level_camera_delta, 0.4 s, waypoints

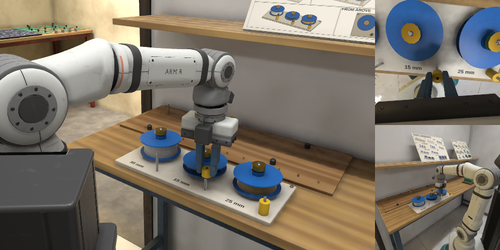R 55 377 667, 0 100 0, 91 0 -41, 20. Base. Camera 438, 1 38 92, 100 -3 0

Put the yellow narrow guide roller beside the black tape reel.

R499505500500500500489 B501500500
